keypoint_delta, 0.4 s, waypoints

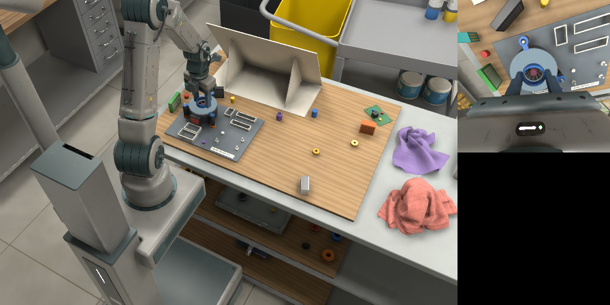R -130 1082 1149, 1 100 0, 77 -1 -63, 46. Base. Camera 1180, -3 77 64, 100 3 0

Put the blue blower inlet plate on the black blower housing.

R499508500508499494495499505 B500500500
